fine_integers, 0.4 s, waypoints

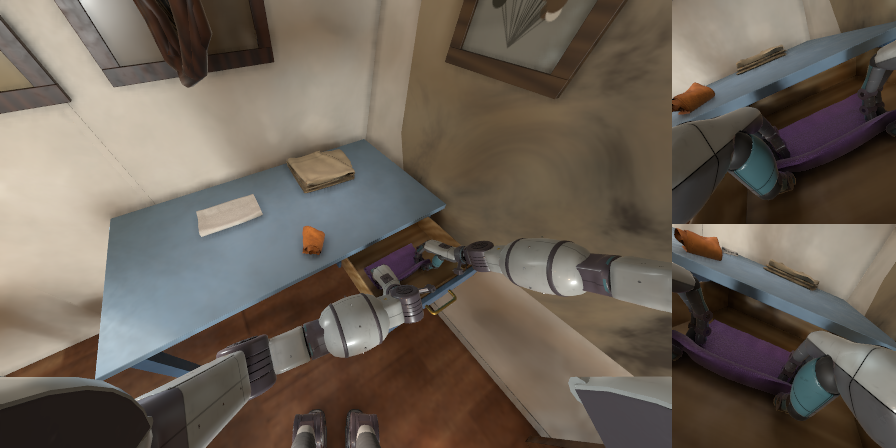R 592 -368 700, -1 23 -97, 87 48 11, 15, tips 21 41 153, 30 76 154, 6 76 154. L 499 -195 701, 19 -12 -97, -87 -48 -11, 24, tips 22 -36 153, 30 -80 155, 6 -82 154. Base. Head 0 50. Camera 104 0 1544, 64 0 -77, 0 -100 0
59197,-36794,70001,-15067,-25946,-2960,1474,2127,4097,15299,2997,7630,15425,600,7590,15369,49857,-19520,70145,26789,-15949,3606,2438,2174,-3592,15325,2974,-7956,15478,570,-8184,15441,0,0,0,-13,8727

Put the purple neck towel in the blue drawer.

59397,-36594,70001,-15043,-25802,-2512,2620,2181,3640,15361,2999,7963,15487,502,8478,15506,50057,-19520,70145,26646,-15829,3367,3399,2164,-3258,15325,2964,-8354,15474,571,-8782,15438,0,-2,-6,127,8713
